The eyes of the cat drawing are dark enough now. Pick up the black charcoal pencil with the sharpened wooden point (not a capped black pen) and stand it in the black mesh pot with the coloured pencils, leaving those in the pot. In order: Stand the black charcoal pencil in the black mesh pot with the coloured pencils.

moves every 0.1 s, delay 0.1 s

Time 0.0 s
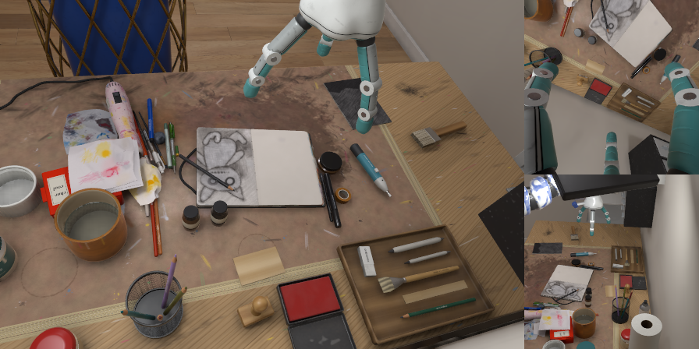C555 R529574337500600500597500526142t500418647i571541647m429541647e469512361

R500499501
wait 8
R499500501500501500500t500501500i499500500m501500500
R499502502500505500500t500512500i490494500m510494500
R498504503500510500500e496505498
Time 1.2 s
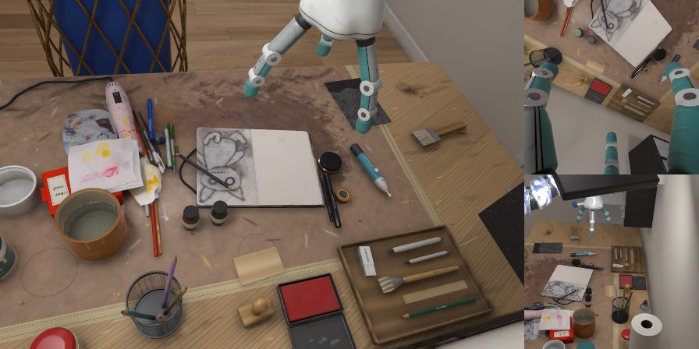C555 R529575337500600500597500525142t500419647i570540647m430540647e468512361

R496508505500518500500t500510499i491495499m509495499e493509496
R494511506500525500500t500507499i491495499m509495499e489513494
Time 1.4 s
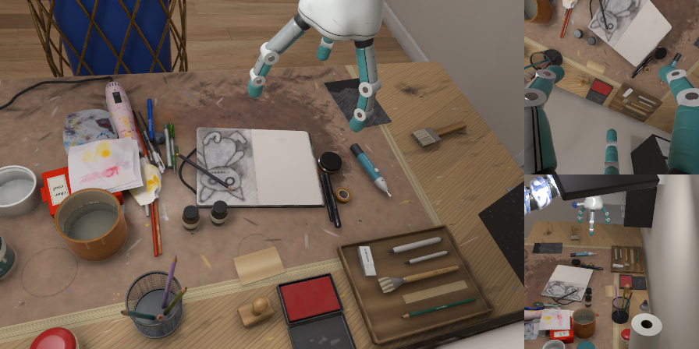C555 R528575337500600500598500520126t500429647i561535647m439535647e468513360

R493514507500531500500t500506500i490495500m510495500e487516494
R492516507500535500500t500505500i490494500m510494500e487516495
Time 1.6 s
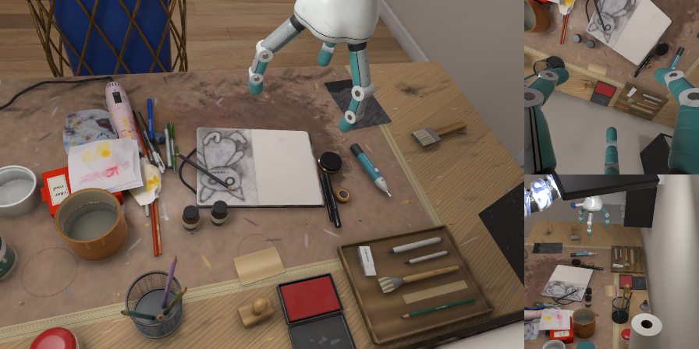C555 R528577338500600500600500506115t500434646i556533646m444533646e466515359

R491519508500538500500t500506500i489494500m511494500e488519495
R491520508500539500500t500507500i490494500m510494500e487520496
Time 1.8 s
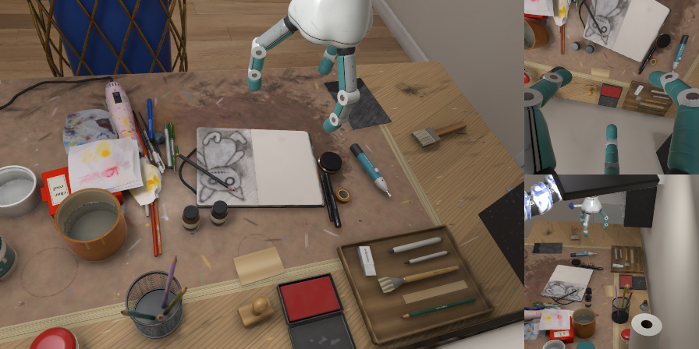C555 R526580339500600500599500487104t500437647i550529647m450529647e464518359

R491520508500540500500t500508500i490494500m510494500e488520497
R491520508500540499500t500509500i490494495m510494495
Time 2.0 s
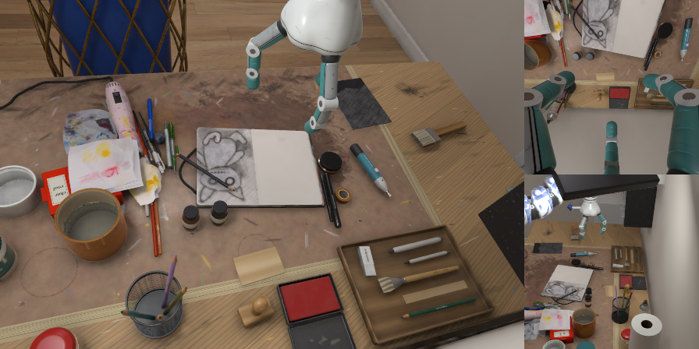C555 R525583340500600500594500466091t500441646i544525647m456526647e462521358

R491522509501540499500t500509500i490494492m510494492
R491521508500540500500t500509500i488493487m512493487
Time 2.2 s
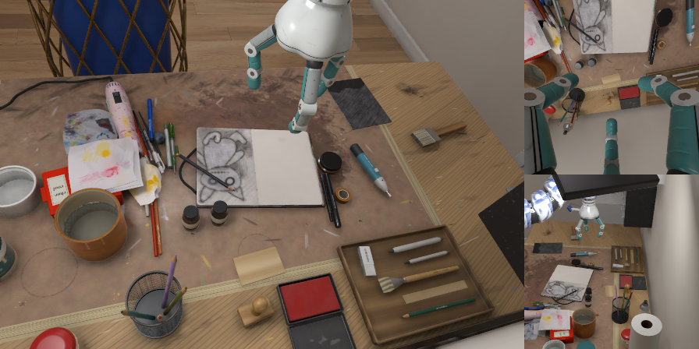C555 R523586341500600500584500446076t500447646i537521644m463521644e460524358

R491522508500540500500t500511496i489494490m511494490
R491523508500540500500t500512492i491495494m509495494
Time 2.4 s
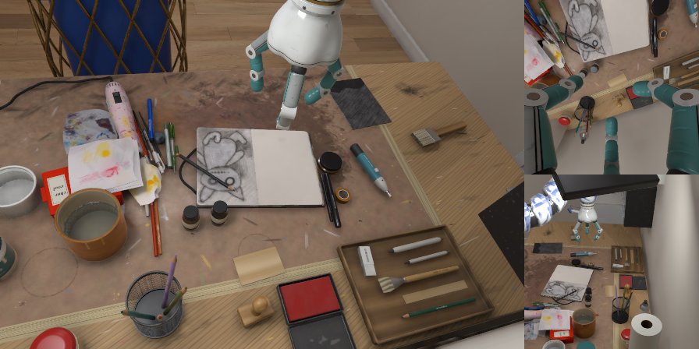C555 R522590342500600500571500429061t500453646i529517636m471517636e458526358

R491524508500540500500t500512489i497498498m503498498
R492524508500540499500t500513490i497498500m503498500e489511504
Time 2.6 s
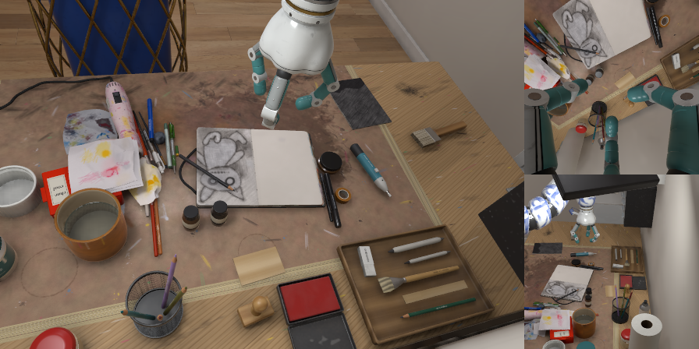C555 R520594343500600500554500416048t500461641i524514633m476514633e457529358

R493524508500539499500t500510494i498499500m502499500
R492525508500539500500i499500500m501500500
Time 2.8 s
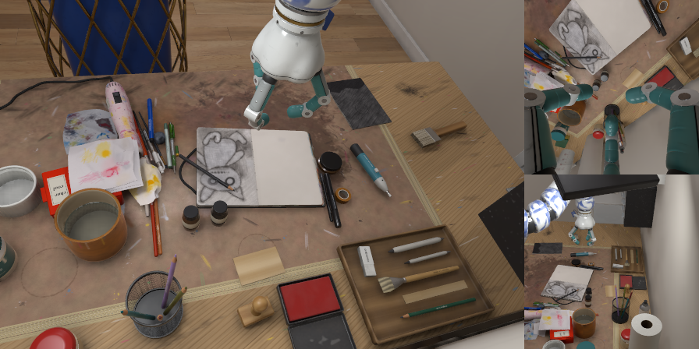C555 R519597344500600500534500406041t500469634i523514633m477514633e455530359

R490526508500540500500t500499502i492495496m508495496
R491527508500540500500t500494503i500499500m500499500
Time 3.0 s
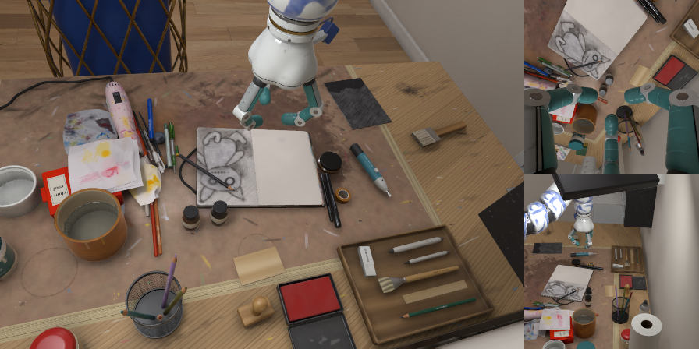C555 R518601345500600500514500401037t500473633i522513633m478513633e453533360

R492527508500540500500t500499499
R492528508500540499500t500507496i500500501m500500501e489515505
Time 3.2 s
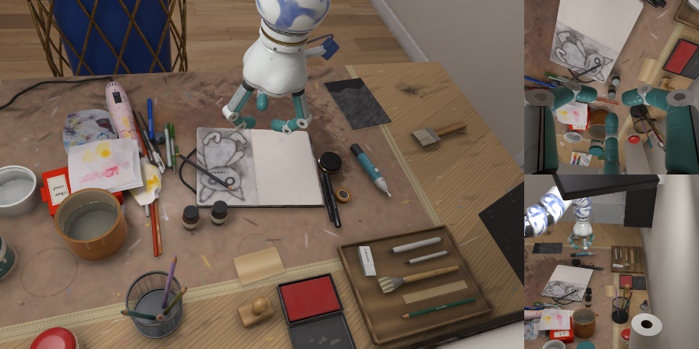C555 R516606346500600500492500400035t500469635i520511631m480511631e452536360

R492529508500539499500t500505498i501501501m499501501e489516505
R491530509500539500500i501501500m499501500e491516506
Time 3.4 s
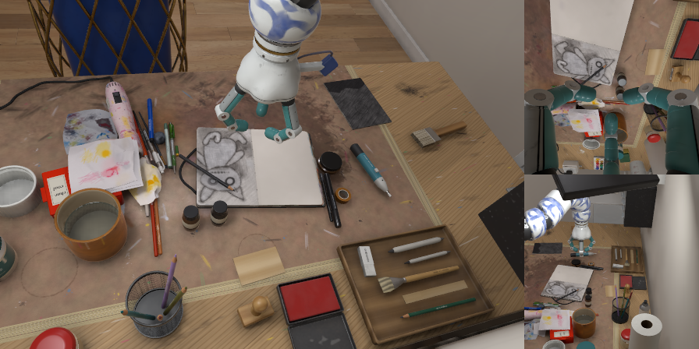C555 R515610347500600500471500404034t500474632i521512632m479512632e450538361

R490531508500540500500
R491531508500540500500
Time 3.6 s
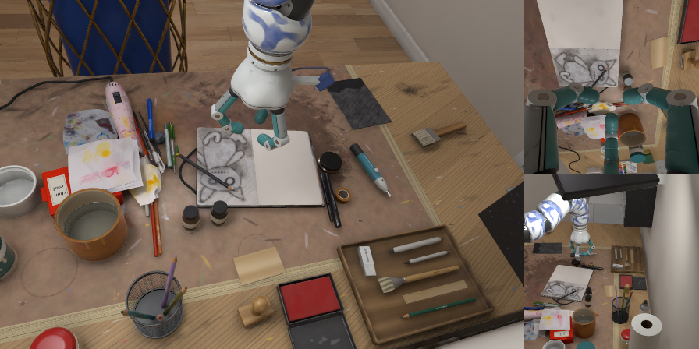C555 R514615348500600500451500413035t500474633i522512633m478512633e449541362

R492531508499540500500
R492532508500540500500
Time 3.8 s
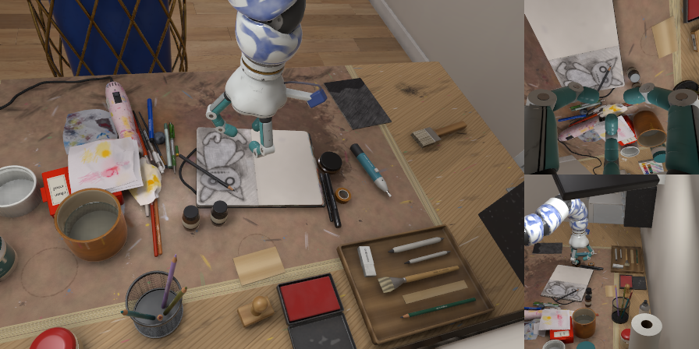C555 R512620349500600500433500425036t500474633i522513632m478513632e448544363

R492533509500540500500
R491534508500540500500
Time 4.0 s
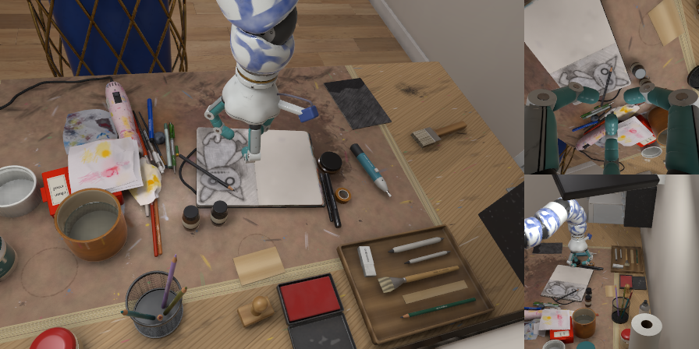C555 R511625350500600500419500441036t500474633i522513632m478513632e447547364

R491535508499539500500e491518508
R492537508499538500500e493519509
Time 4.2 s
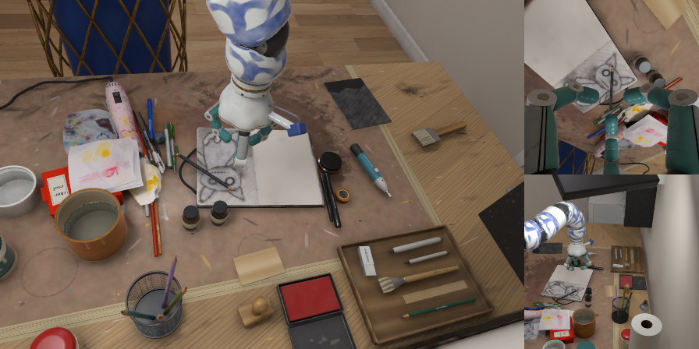C555 R509631351500600500408500460036t500474633i522513632m478513632e446551365

R493540507499534499500e496520511
R495542506500529500500e500522512
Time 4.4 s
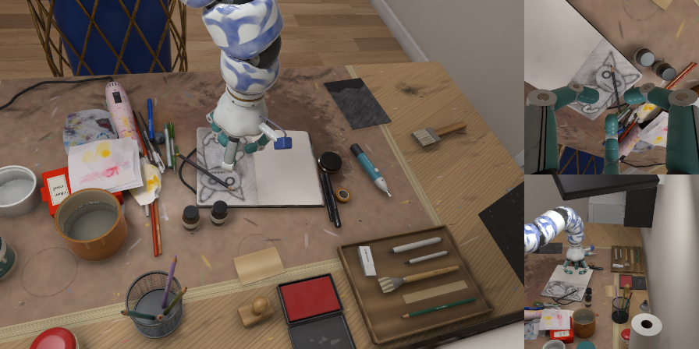C555 R508637352500600500402500480036t500474633i522513632m478513632e445554367

R497539503499521499500e502520512
R499532502499513500500
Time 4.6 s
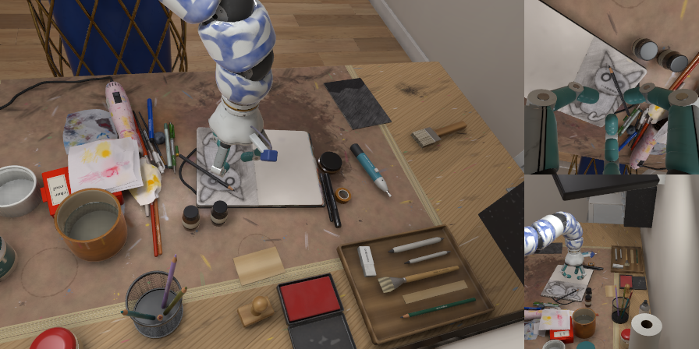C555 R507643353500600501400500496036t500474633i522513632m478513632e446557369

R499520502
R499510501499503500500
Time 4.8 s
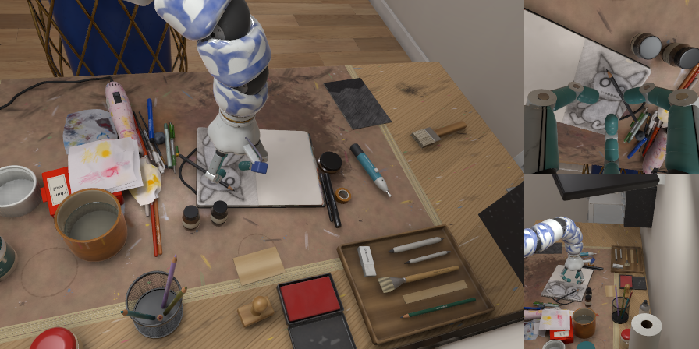C555 R507649353500600500400500503036t500474633i522513632m478513632e447559370

hold
R500501501
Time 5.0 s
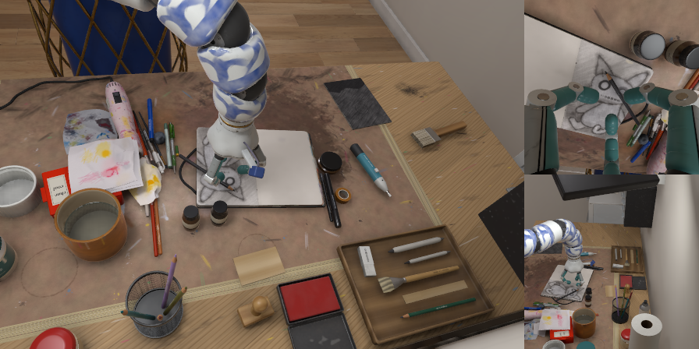C555 R507650353499600500400499504036t500474633i522513632m478513632e446559371

hold
hold
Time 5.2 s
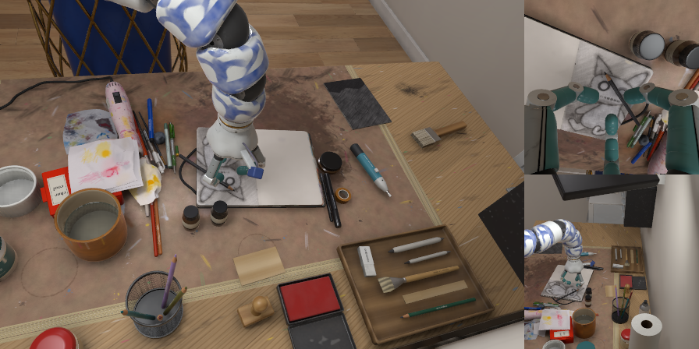C555 R507650353500600500400500505036t500474633i522513632m478513632e446560371

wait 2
R501499501
R501498501
hold
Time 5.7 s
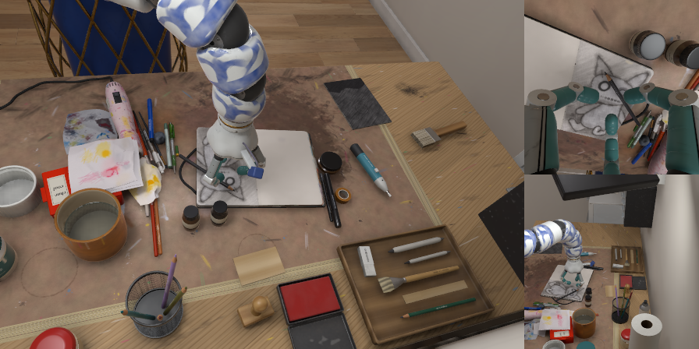C555 R507650353500600500400500505036t500474633i522513632m478513632e447560371

hold
hold
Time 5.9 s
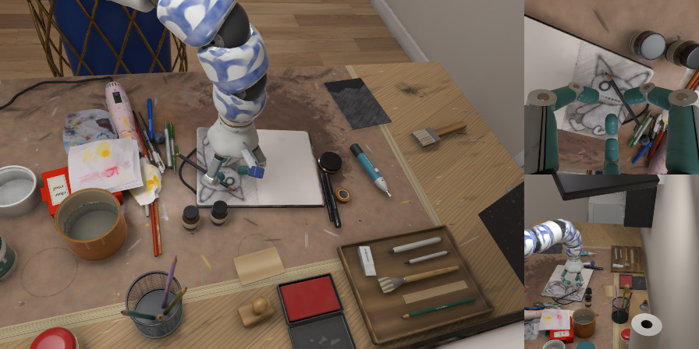C555 R507650353500600500400500505036t500474633i522513632m478513632e447559371

R500507502
R501515502500500499500
R501524502
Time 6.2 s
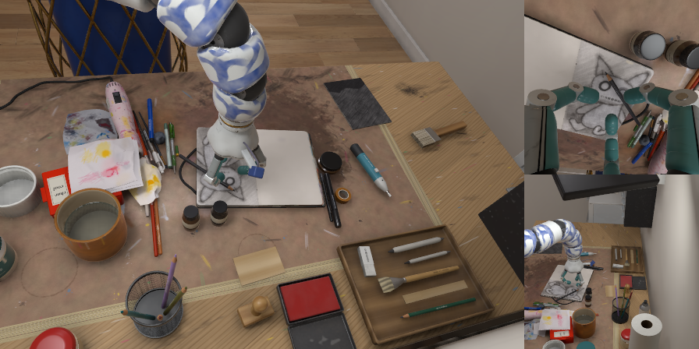C555 R507651353500600500400500505036t500474633i522513632m478513632e447560371

R501528501
R501526501500500500500
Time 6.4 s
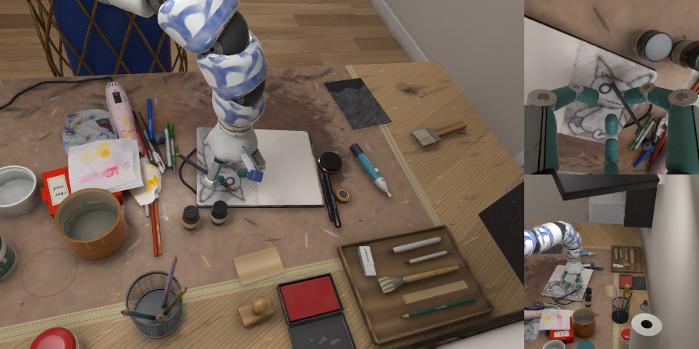C555 R507655353500600500400500505036t500474633i522513632m478513632e448562373

R500523501
R500517501
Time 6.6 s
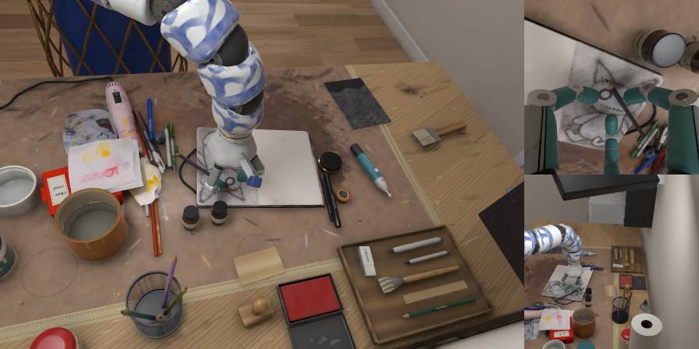C555 R507659353500600501400500505036t500474633i522513632m478513632e450564375

R500512502
R499507501
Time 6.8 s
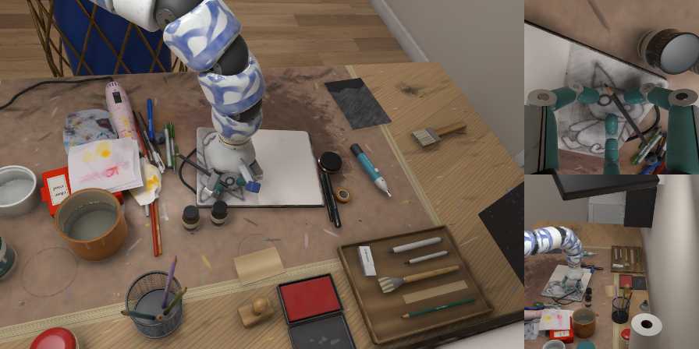C555 R508662353500600501400500505036t500474633i522513632m478513632e451565376

hold
hold
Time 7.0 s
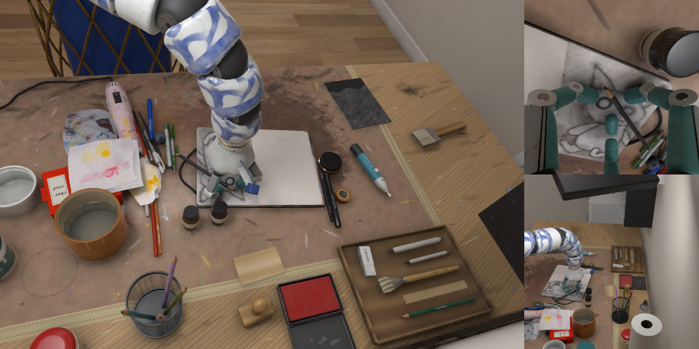C555 R507663353500600501400500505036t500474633i522513632m478513632e451565376

hold
Rt500505500i496498500m504498500
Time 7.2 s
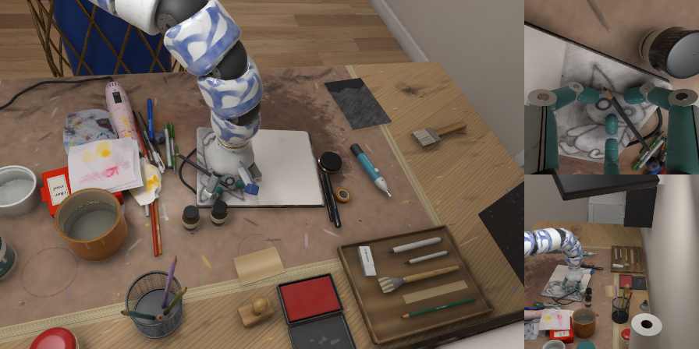C555 R507663353500600500400500505036t500474633i522513632m478513632e451565376

hold
Rt500505500i496498500m504498500
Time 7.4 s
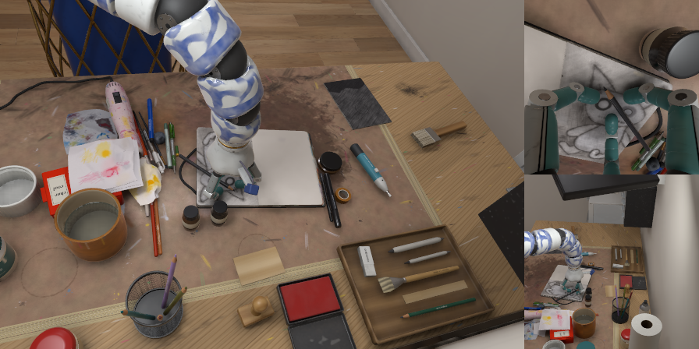C555 R507664353500600500400500505030t500478633i520511632m480511632e451565376

Rt500503500i496498500m504498500
Rt500503500i496498500m504498500
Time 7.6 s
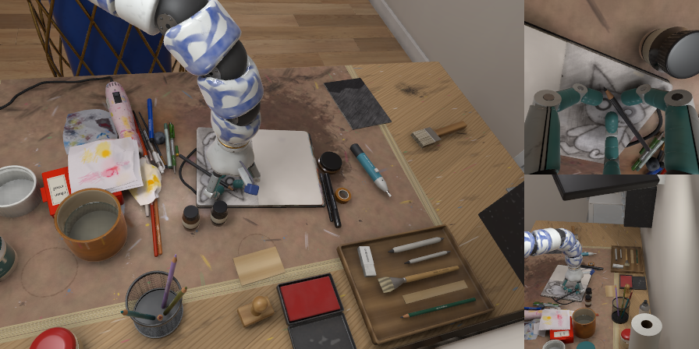C555 R507664353500600500400500505025t500480633i518510632m482510632e451565376

R500500501t500503500i496498500m504498500
Rt500504500i496497500m504497500
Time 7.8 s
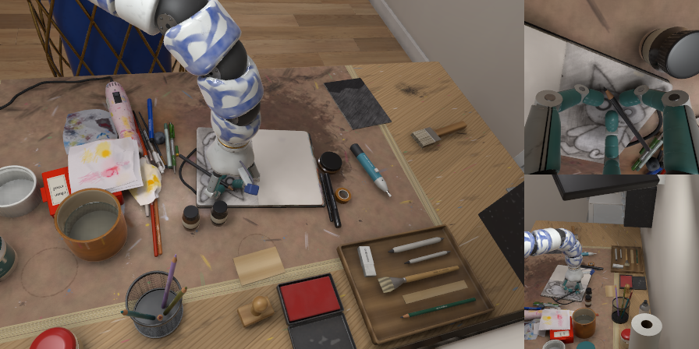C555 R507664353500600500400500505021t500481633i515509632m484509632e451565376

Rt500504500i496497500m504497500
R500501501t500504500i496497500m504497500
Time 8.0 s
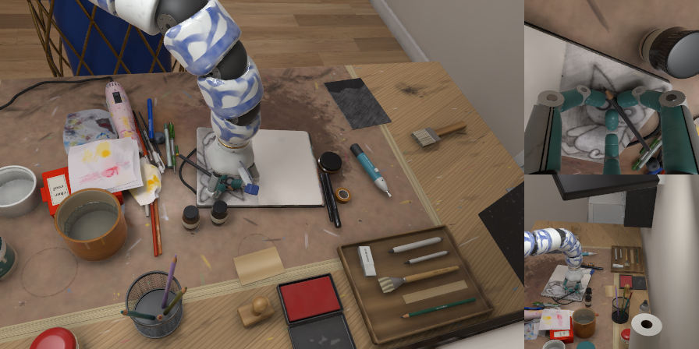C555 R507664353500600500400500505015t500484633i513507632m487507633e451565376

Rt500504500i496498500m504498500
Rt500504500i496498500m504498500
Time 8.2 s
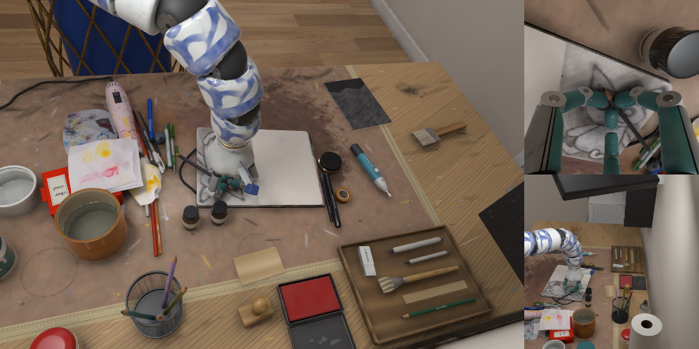C555 R507664353500600500400500505011t500486633i511506633m489506633e451565376

Rt500499500i500501500m505498500
Rm505498500
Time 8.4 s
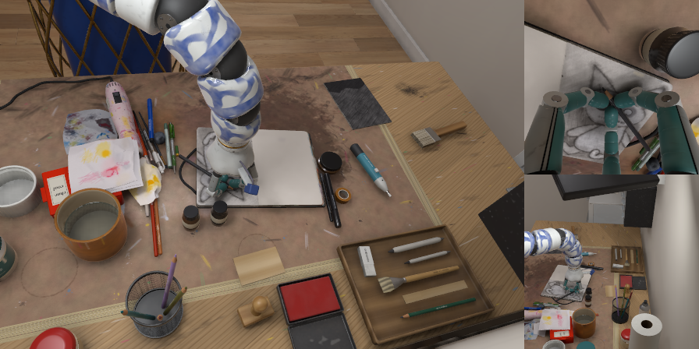C555 R507663353500600500400500505009t500487633i511506633m490505633e451565376

Rm505498500
Rt500501499i499499499m501500499
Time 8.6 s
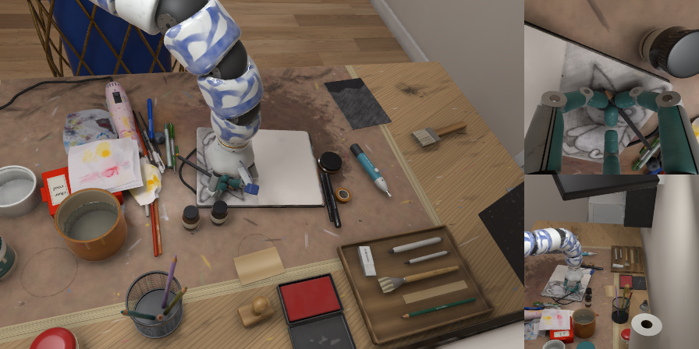C555 R507664353500600500400500505009t500486633i512507633m492504633e451566376

Rt500503499i496498498m503499498
Rt500505498i493496496m505498496
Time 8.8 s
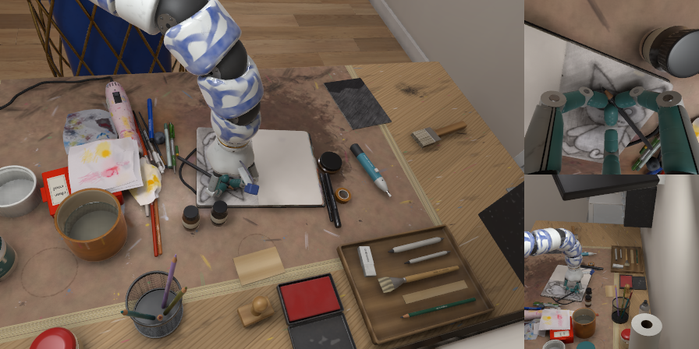C555 R507664353500600500400500505008t500487632i512506632m492503632e451566376

Rt500505497i492496495m507497495
R501500501
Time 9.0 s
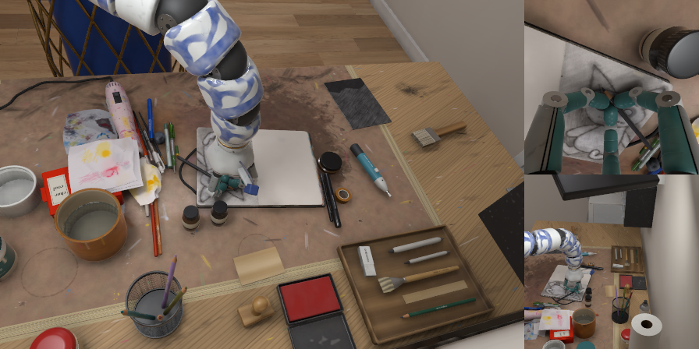C555 R507664353500600500400500505005t500489631i511506632m493502632e451566376

Rt500503498m506499496
Rm506499496
